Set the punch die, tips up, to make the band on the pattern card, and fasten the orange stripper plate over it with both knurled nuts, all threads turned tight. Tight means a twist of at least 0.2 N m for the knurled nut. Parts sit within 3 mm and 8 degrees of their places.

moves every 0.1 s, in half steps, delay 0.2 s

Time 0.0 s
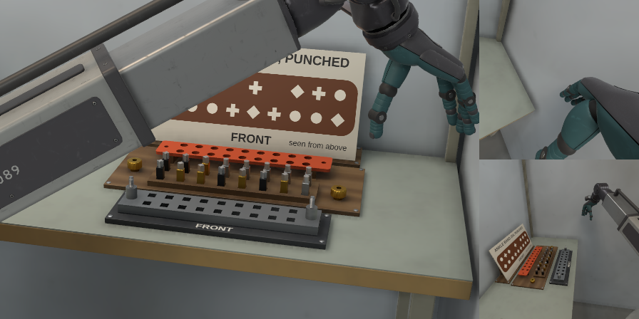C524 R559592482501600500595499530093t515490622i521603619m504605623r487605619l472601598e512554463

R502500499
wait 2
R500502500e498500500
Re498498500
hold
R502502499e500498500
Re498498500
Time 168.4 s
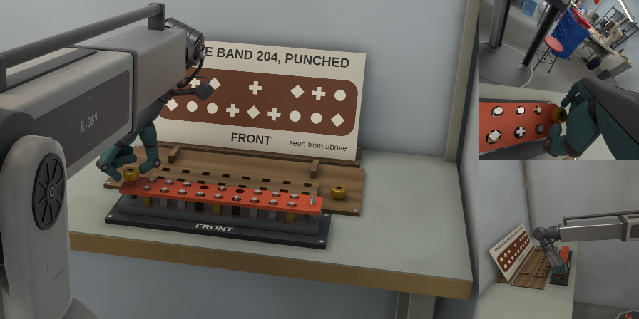C524 R460640538500600501426501433017t517523604i517572605m506536586r491531579l482532570e473588534

Ri501495500
Rt500502499i500495499
Rt500498499i500499499
Rt500503498i501495497m500500498r500500497l500500499
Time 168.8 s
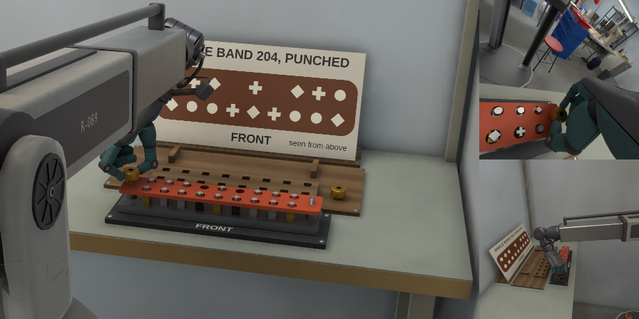C524 R460640538500600501426501433008t517528604i518566606m506536586r491531579l482532570e473588534

Rt501508497i502491495m500498496r500499496l501499497
Rt501510497i502488494m500498496r500499496l502499496
R504500501500504502500m500498496r500499496l502500496
R504500501500520502500t501511496i502487494m500498496r500499496l502500496
R504500501500540500500m500499496r500499496l501499496
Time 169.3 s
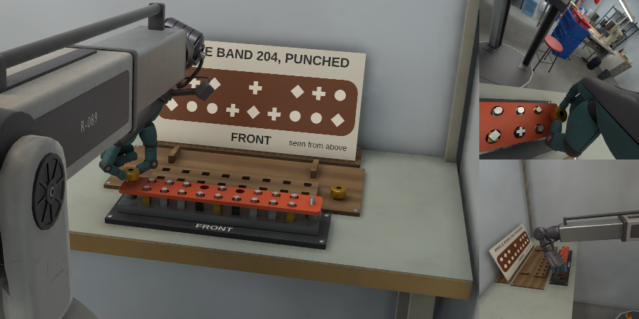C524 R460640538500600501426501433006t518529604i518564605m507534583r492530575l483531566e473588534

R504500501500558500500m500499496r500499496l501499496
R504502501500576502500m500499496r500499496l500499496
R504502499500592502500m500499496r500499496
R504500499500604500500m500499496r500499496l500500498
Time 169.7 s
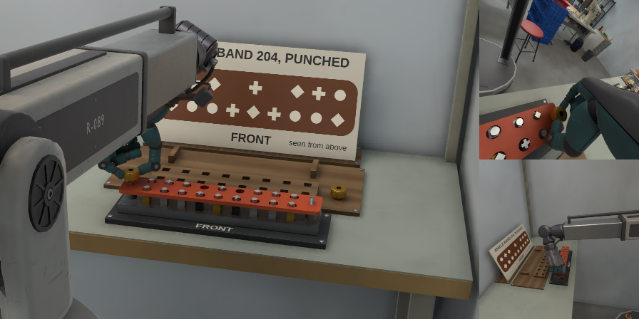C524 R460640538501600501407501463004t517529604i518565605m507533578r492529571l484530561e478588528

R504500499502610500500m500500496r500499496
R504502499501612502500
R505502497501610502500m500500497r500500497l500501499
R503502497502610500500
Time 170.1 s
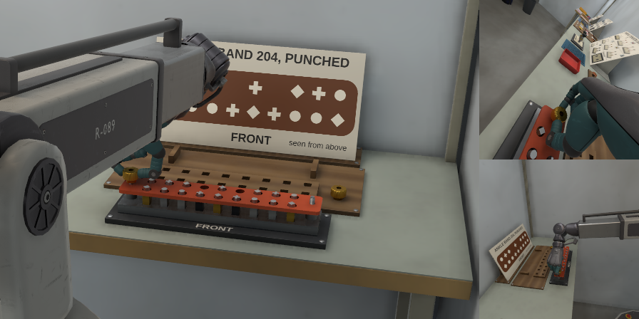C524 R461640538501600500408501538004t517529604i518564605m507532573r492528567l483530558e481587509

R503502497502608499500
R503500497502606499500
R503500497502602499500m500501499r500501498
R503500497502596499500
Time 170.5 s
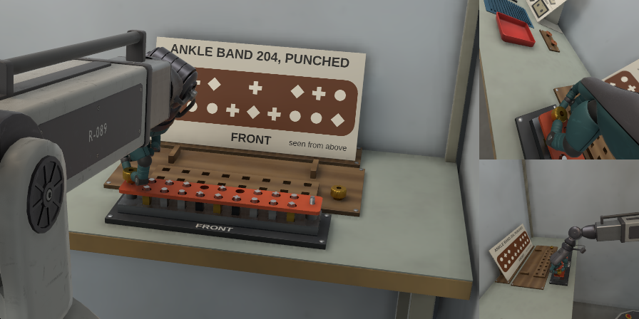C524 R461640537500600499465501594004t517530604i518565605m507532570r492528565l483531557e471587490

R500500498502594499500
R500500498502596499500
R500502498503598497500
R500502498501604496500
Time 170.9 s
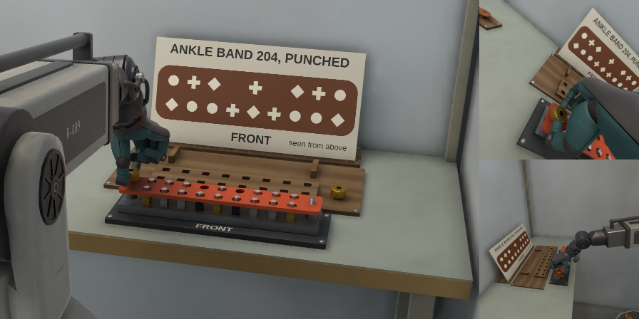C524 R461640537499600500537501593004t517530604i518565605m507533570r492529565l483531556e455586484

R500500500500608498500
R500500500500610498500
R502502500499610498500
R502502500499610498500
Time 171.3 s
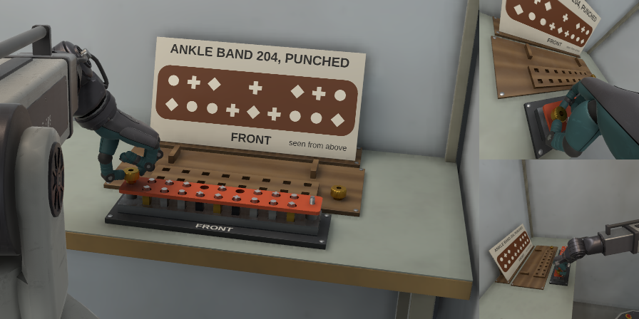C524 R461640537499600501592500540004t517529604i518565605m507533570r492529565l483531556e440587494

R501502502498610500500
R501502502498610500500
R501502502496598499500
R501502502496582499500
